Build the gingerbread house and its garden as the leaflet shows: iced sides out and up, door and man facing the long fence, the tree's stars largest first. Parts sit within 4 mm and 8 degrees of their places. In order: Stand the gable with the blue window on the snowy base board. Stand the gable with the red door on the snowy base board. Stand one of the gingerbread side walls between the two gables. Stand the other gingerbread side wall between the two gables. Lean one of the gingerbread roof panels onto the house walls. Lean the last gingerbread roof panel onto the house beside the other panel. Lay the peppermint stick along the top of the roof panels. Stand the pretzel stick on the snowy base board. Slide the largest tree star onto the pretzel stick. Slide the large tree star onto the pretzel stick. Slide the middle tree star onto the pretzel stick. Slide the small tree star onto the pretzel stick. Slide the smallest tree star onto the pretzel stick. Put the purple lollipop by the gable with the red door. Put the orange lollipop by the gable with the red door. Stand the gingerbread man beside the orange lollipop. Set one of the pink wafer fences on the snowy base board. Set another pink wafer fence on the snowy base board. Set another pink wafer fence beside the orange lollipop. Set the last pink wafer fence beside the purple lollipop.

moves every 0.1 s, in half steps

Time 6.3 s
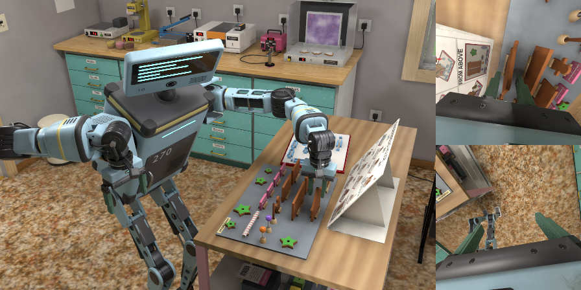C530 R426696505500600499434500425110e349648515 L578735562499600499409500541032e556679636

hold
hold
hold
hold
hold
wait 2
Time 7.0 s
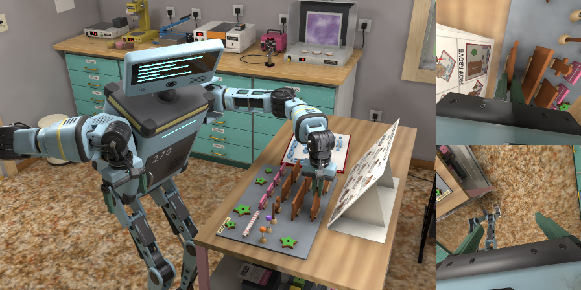C530 R426696505500600499434500425110e349648515 L578735562500600499409501541007e556679636

L500482500
L500464500
L500446504500498500500
L498434512500492500500
L498420533500478500500
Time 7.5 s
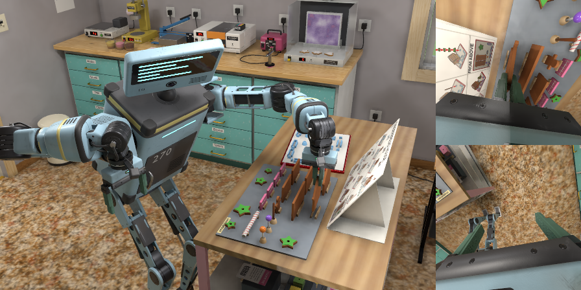C530 R426696505500600499434500425110e349648515 L578722564500600499407501536007e556673637

L496420560500464500500
L497438583500450500500
L494458597501442502500e515474595
L494476602501438502500e511484601
L495488604501436502500e506492604
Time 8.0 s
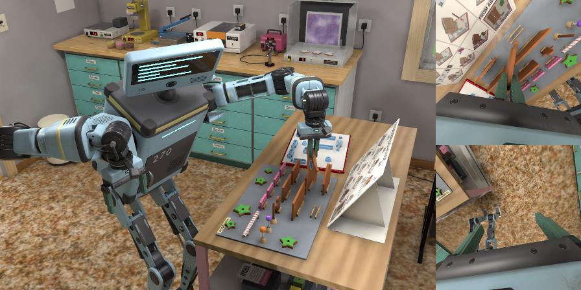C530 R426696505500600499434500425110e349648515 L577709588501600499401501486007e560665661

L495498604501436502500
L498500600501436502500
L501502599501436502500
L506502599500436500500
L511502597502436499500
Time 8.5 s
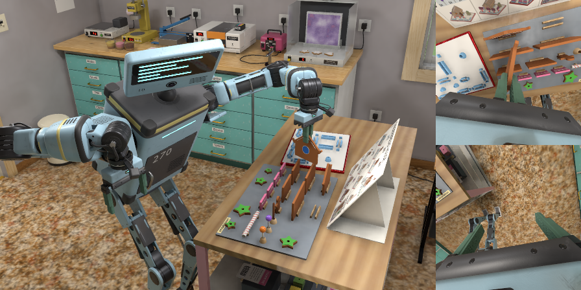C530 R426696505501600499434500425110e349648515 L577709616501600499427500431007e559668688

L518500592503436501500
L523500588501436502500
L528500584500438500500e474512564
L534500583500438500500
L538502582500436500500
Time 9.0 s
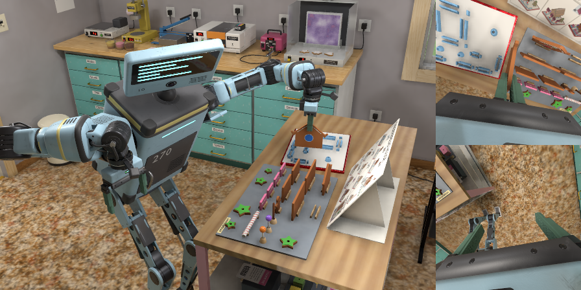C530 R426696505501600499434500425110e349648515 L585709640500600499480499402007e552672706

L545502579502436499500
L552500574502438499500
L558500569500438500500
L562502568500438500500
L568502567502438499500
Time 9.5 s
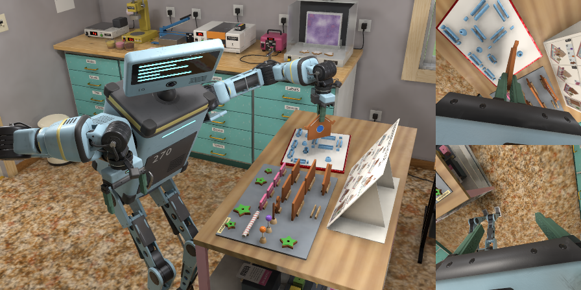C530 R426696505500600499434500425110e349648515 L601710660500600499540499408007e549676713

L572502566502438499500
L573506563502438499500e504490488
L573510563501438497500
L573518561501438497500
L569532558502442499500
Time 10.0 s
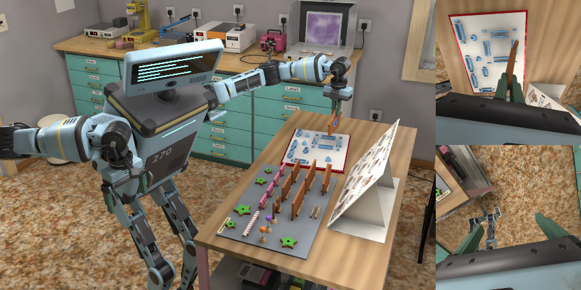C530 R426696505500600499434500425110e349648515 L621713678499600499585500447007e551674709

L556544546502454499500
L541550533501466497500
L524546516501482497500
L509536505499494498500
L503520501
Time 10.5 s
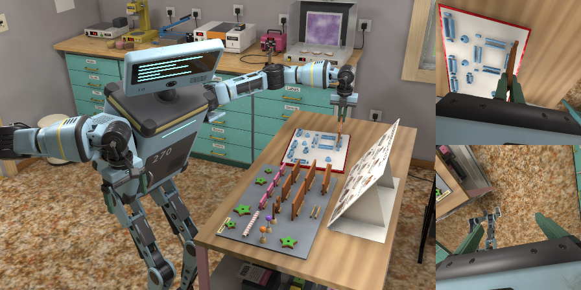C530 R426696505500600499434500425110e349648515 L628725684500600500594500467007e554677704

L500508500500500500500
hold
hold
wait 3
L500502500
L500506500
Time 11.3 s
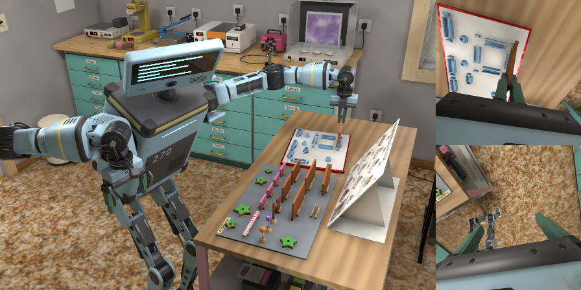C530 R426696505500600499434500425110e349648515 L628726684500600500594500467007e554677704

L500508500
L501510502
L501510502499500498500
L501510502
L500508500
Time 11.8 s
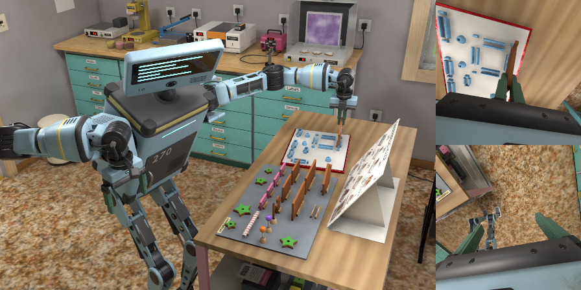C530 R426696505500600499434500425110e349648515 L629728684501600500594499467007e554678705

L502508499
L502510499
L500510500
L500510500
L500510500
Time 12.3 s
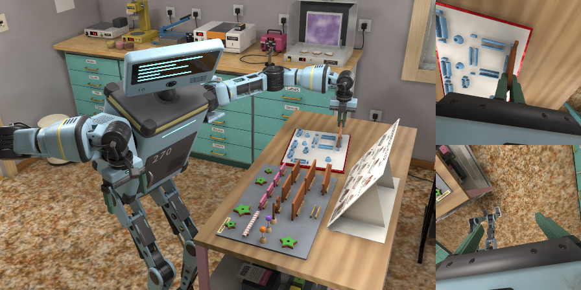C530 R426696505500600499434500425110e349648515 L629731684501600500594499467007e554679704

L500508500
L500508500
L499510498
L499510498
L500508500
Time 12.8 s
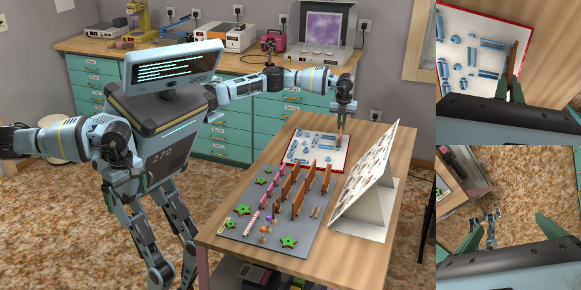C530 R426696505500600499434500425110e349648515 L629734684501600500594499467007e554680705

hold
hold
L500500500500500500515
L500500500500500500513
hold
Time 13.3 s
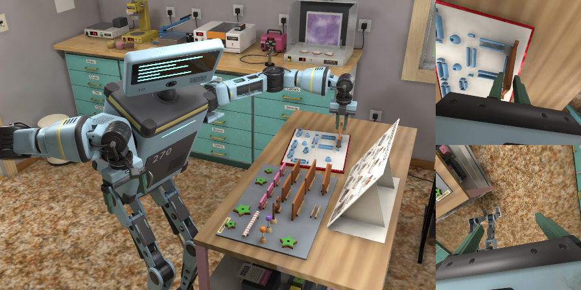C530 R426696505500600499434500425110e349648515 L629734684501600499594499467020e554680705

hold
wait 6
L501490502
L501476502
L500462500
L498452494500500500512
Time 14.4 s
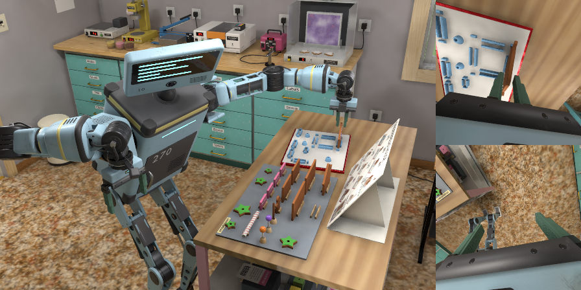C530 R426696505500600499434500425110e349648515 L629729684501600499594499467020e554679704

L490450470
L478454442500502500500e498480496
L469472420500504500500e498484496
L463488405e501492493
L459498400501502502500e505496485
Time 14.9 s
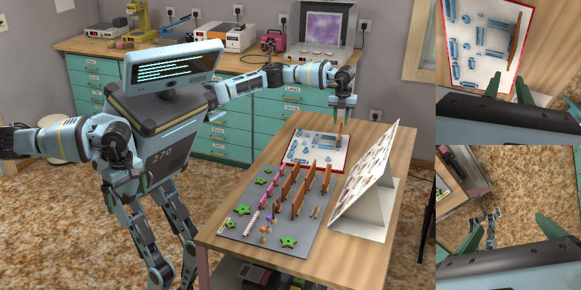C530 R426696505500600499434500425110e349648515 L622720668501600499594499465032e554675703

L460498397500504500500e512494476
L460500397500504500500e513492469
L461500399e513492464
L461500399498502501500e515488457
L459500400499504503500
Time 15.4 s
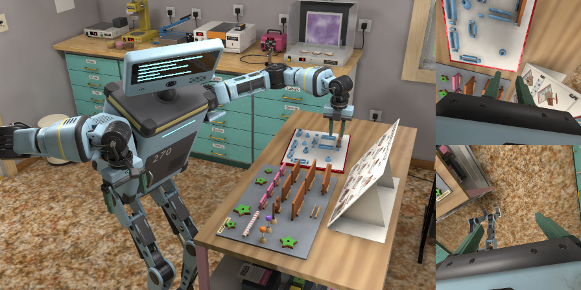C530 R426696505500600499434500425110e349648515 L611720639501600500593499463032e557673694

L461498399
L460500397500504500500
L461500399
L461500406498504501500
L467504419
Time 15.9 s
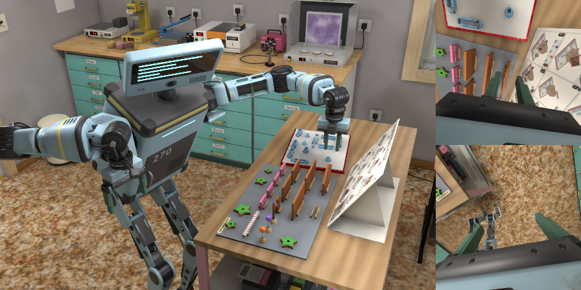C530 R426696505500600499434500425110e349648515 L600719612500600500592500460032e561670678

L475508433500502500500
L484516455
L489520474
L496514491
L499506498
